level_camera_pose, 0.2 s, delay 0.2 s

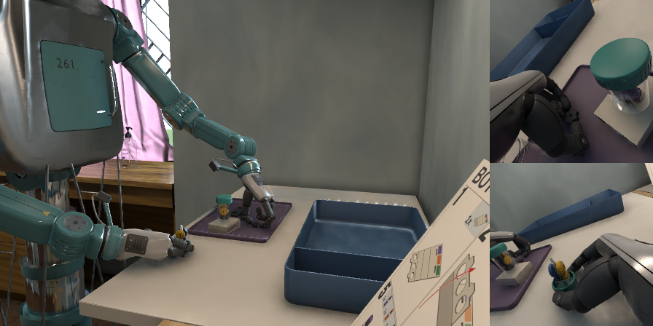R -139 316 778, 45 41 79, 87 -2 -49, 21, tips 16 21 124, 15 69 125, 7 44 67. L 28 325 921, -10 99 -10, -67 0 74, 15, tips 17 -26 106, 17 -68 107, 6 -43 74. Base. Camera 326, 0 17 99, 100 0 0
R465579445545541579587498451021t500500500i500500500m500500500 L507581480490599490433500574015t500500500i500500500m500500500 B500500500

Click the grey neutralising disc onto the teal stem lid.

R465579445545541579587498451006t500505499i501494499 L507582480490599490433500574008t500495500i500505500m499500500
